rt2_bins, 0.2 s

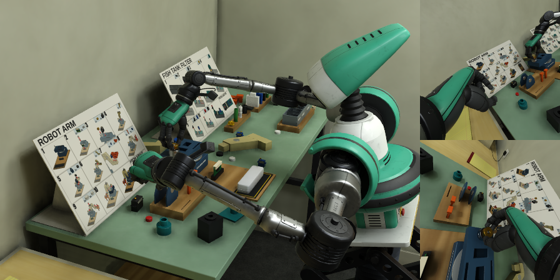R 645 -3 133, 0 -1 -100, 38 93 -1, 19, tips 14 30 124, 24 65 125, 6 64 125, -10 41 57, -21 41 52. L 491 409 236, 26 -46 -85, -86 30 -42, 9, tips 15 -30 124, 15 -64 125, 6 -43 74, -9 -40 66, -21 -39 60. Base. Camera -121 1502 910, 36 -84 -41, -92 -40 2

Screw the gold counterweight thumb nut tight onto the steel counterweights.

0 127 128 128 128 128 52 244 129 132 127 127 127 128 128 126 127 128 129 127 128 128 128 128 128 128 128 128 128 229 128 128 128 128 128 128 128 128 128 128 128 128 128 128 128 128 128 128
